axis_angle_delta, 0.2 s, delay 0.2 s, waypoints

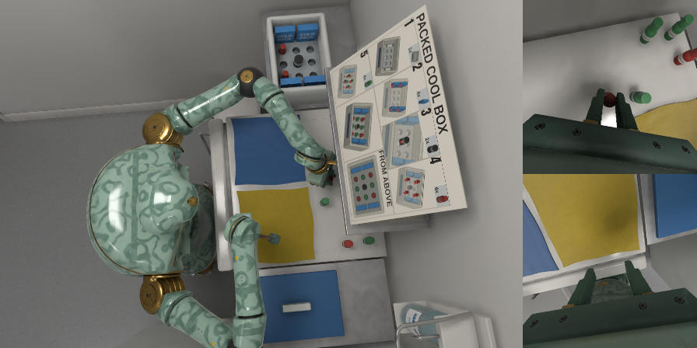R 377 -89 151, 0 0 -100, 0 -100 0, 50. L 663 84 84, 43 -20 -88, -43 -90 0, 20. Base. Camera 423 -138 1277, 1 21 -98, 100 -5 0

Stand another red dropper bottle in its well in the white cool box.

right position: 0.0 0.0 0.0; rotation: 0.05 -1.00 0.07 0.2
left position: -5.6 5.4 2.9; rotation: 0.01 0.06 1.00 9.5; gripper: 0.0
base: 0.0 0.0 0.0
